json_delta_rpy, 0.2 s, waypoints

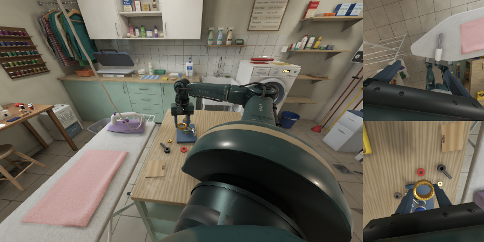R 357 -535 188, 0 1 -100, 78 62 0, 51. L 436 322 427, 0 0 -100, 0 -100 0, 110. Base. Head -58 33. Camera 76 -76 565, 44 -71 -55, -85 -53 0

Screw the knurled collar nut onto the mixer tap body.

{"right": {"position": {"x": 18.8, "y": -49.4, "z": 21.0}, "rotation": {"roll": -0.4, "pitch": -0.3, "yaw": 3.0}, "grip": 0.37}, "left": {"position": {"x": 0.2, "y": -0.1, "z": 0.0}}}
